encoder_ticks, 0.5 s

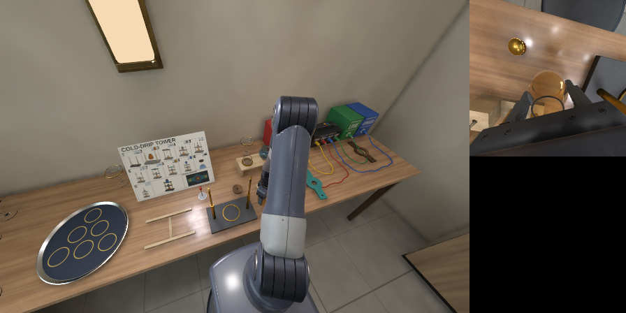R joints 26 52 106 -1 23 -55, 389 -160 34, -1 0 -100, -50 87 0, 71. Torso joints 536. Base. Camera 18 128 803, 66 -22 -72, -31 -95 0
2341,2636,3254,2040,2306,1420,71,536,0,0,2048

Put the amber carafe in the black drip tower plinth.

2342,2540,3268,2042,2389,1417,58,536,0,0,2048
